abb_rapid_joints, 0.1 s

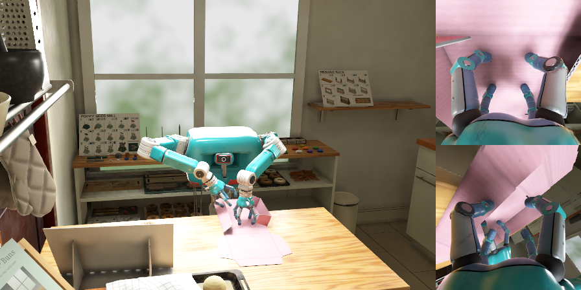R joints 98 56 -93 112 112 -33 -25, 440 -45 66, 4 63 -77, 3 77 64, 69, tips 0 -39 122, 43 0 123, 0 44 123, -43 0 123. L joints 109 15 -110 52 -55 70 4, 560 13 15, 0 0 -100, 69 -72 0, 73, tips 0 43 123, 44 0 123, 0 -43 123, -43 0 123. Torso joints 306. Base. Camera 2333 -435 891, -95 17 -27, 17 99 2
T_ROB_R: MoveAbsJ [97.7,56.4,-93.5,111.8,111.7,-33.5,-24.7], vmax, fine, tool0;
T_ROB_R: g_MoveTo 68.7;
T_ROB_R: Set_thumb [0.0,-38.5,122.1];
T_ROB_R: Set_index [43.1,0.0,123.1];
T_ROB_R: Set_middle [0.0,43.6,123.3];
T_ROB_R: Set_ring [-43.4,0.0,123.1];
T_ROB_L: MoveAbsJ [108.9,14.7,-109.7,51.9,-55.4,69.7,3.5], vmax, fine, tool0;
T_ROB_L: g_MoveTo 72.9;
T_ROB_L: Set_thumb [0.0,43.1,123.3];
T_ROB_L: Set_index [43.7,0.0,123.1];
T_ROB_L: Set_middle [0.0,-43.2,123.1];
T_ROB_L: Set_ring [-42.7,0.0,123.3];
Set_torso [305.9];
Set_base [0.0,0.0,0.0];

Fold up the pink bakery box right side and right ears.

T_ROB_R: MoveAbsJ [97.1,56.8,-92.9,111.6,113.9,-32.7,-27.1], vmax, fine, tool0;
T_ROB_R: g_MoveTo 66.0;
T_ROB_R: Set_thumb [0.0,-36.0,123.1];
T_ROB_R: Set_index [43.6,0.0,123.9];
T_ROB_R: Set_middle [0.0,43.4,123.6];
T_ROB_R: Set_ring [-43.5,0.0,123.0];
T_ROB_L: MoveAbsJ [108.1,14.2,-110.3,52.1,-55.9,68.6,3.9], vmax, fine, tool0;
T_ROB_L: g_MoveTo 74.1;
T_ROB_L: Set_thumb [0.0,42.7,123.3];
T_ROB_L: Set_index [44.1,0.0,124.1];
T_ROB_L: Set_middle [0.0,-43.7,123.8];
T_ROB_L: Set_ring [-42.5,0.0,124.3];
Set_torso [306.7];
Set_base [0.1,0.0,0.0];
